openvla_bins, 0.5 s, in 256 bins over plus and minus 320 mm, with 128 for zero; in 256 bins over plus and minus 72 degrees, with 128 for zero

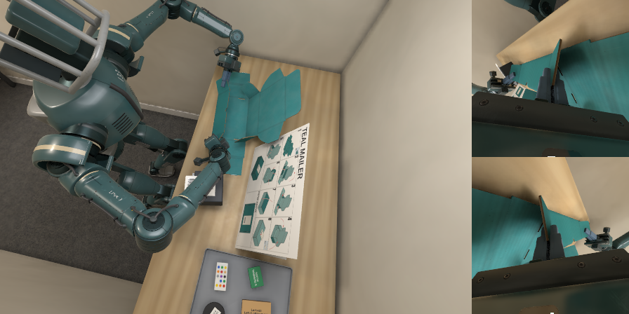R -83 -74 926, -14 -45 88, -56 -70 -45, 2. L -56 -346 1048, -28 92 28, 64 -4 77, 2. Base. Camera 1655, 4 -40 -92

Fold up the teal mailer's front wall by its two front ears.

122 127 124 140 165 83 1 122 125 125 106 184 133 1 128 128 128
